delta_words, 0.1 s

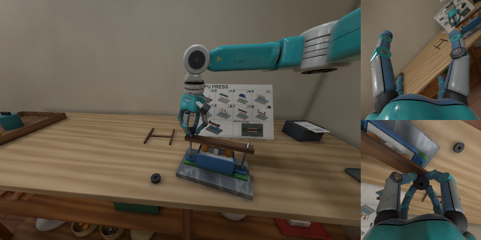R 39 200 364, -1 100 2, -85 -2 52, 27, tips 0 -19 123, 20 0 123, 0 21 123, -21 0 123. L -411 -29 -30, 38 7 92, 93 -5 -38, 126, tips 0 73 123, 73 0 123, 0 -73 123, -73 0 123. Base. Head -31 24. Camera 360, 0 41 91, 100 0 0

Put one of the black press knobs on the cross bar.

R right 1 down 4 away 1 close 15t500513494i482499491m500481491r518499492 L right 0 B500500500
